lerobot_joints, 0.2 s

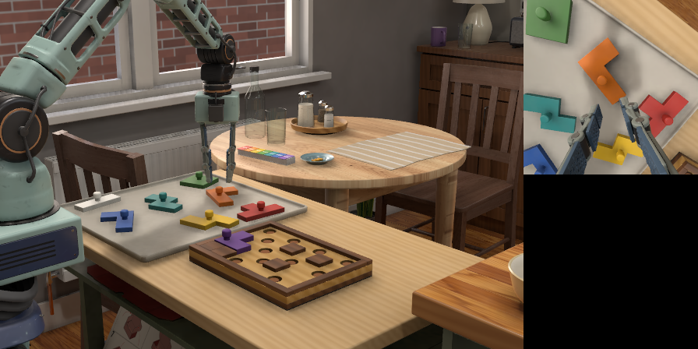R joints -5 43 16 85 -13 54 -23, 571 151 84, -1 -1 -100, 74 -67 0, 32. Torso joints 379. Base. Camera -434 -1195 578, 62 73 -29, 76 -65 -1
{"j1.pos": -5.0, "j2.pos": 43.1, "j3.pos": 15.9, "j4.pos": 85.2, "j5.pos": -13.5, "j6.pos": 54.4, "j7.pos": -23.2, "grip.pos": 23, "t1.pos": 379.2, "forward.pos": 0.0, "left.pos": 0.0, "turn_left.pos": 0.0}

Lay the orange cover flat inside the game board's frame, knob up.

{"j1.pos": -7.0, "j2.pos": 47.8, "j3.pos": 16.7, "j4.pos": 79.5, "j5.pos": -15.0, "j6.pos": 54.9, "j7.pos": -26.0, "grip.pos": 23, "t1.pos": 379.3, "forward.pos": -0.1, "left.pos": -0.1, "turn_left.pos": 0.0}
